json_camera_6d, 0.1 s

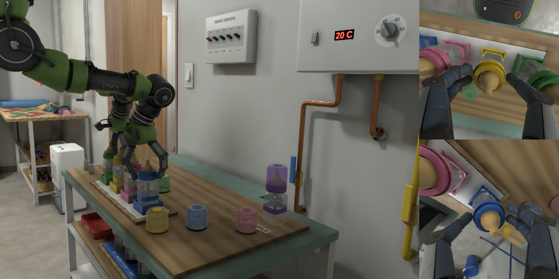R -175 96 941, 14 98 16, 98 -12 -17, 58, tips 0 -38 146, 12 37 146, -12 37 147. L -289 63 1102, 4 99 12, -65 -7 76, 59, tips 0 38 146, 12 -37 146, -12 -37 146. Base. Camera 400, 2 -98 -18
{"right": {"position": [-0.175, 0.096, 0.941], "rotation": [0.147, -0.181, 0.972, 0.979, -0.115, -0.169], "gripper": 0.058, "thumb": [0.000, -0.038, 0.146], "index": [0.012, 0.037, 0.146], "middle": [-0.012, 0.037, 0.147]}, "left": {"position": [-0.289, 0.063, 1.102], "rotation": [-0.762, 0.105, -0.639, -0.647, -0.066, 0.760], "gripper": 0.059, "thumb": [0.000, 0.038, 0.146], "index": [0.012, -0.037, 0.146], "middle": [-0.012, -0.037, 0.146]}, "base": [0.000, 0.000, 0.000]}

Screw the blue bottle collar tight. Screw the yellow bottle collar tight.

{"right": {"position": [-0.176, 0.095, 0.940], "rotation": [-0.454, -0.174, 0.874, 0.883, -0.215, 0.416], "gripper": 0.059, "thumb": [0.000, -0.038, 0.146], "index": [0.012, 0.037, 0.146], "middle": [-0.012, 0.038, 0.147]}, "left": {"position": [-0.290, 0.063, 1.102], "rotation": [-0.244, 0.167, -0.955, -0.968, 0.015, 0.250], "gripper": 0.058, "thumb": [0.000, 0.038, 0.146], "index": [0.012, -0.037, 0.146], "middle": [-0.012, -0.038, 0.146]}, "base": [0.000, 0.000, 0.000]}
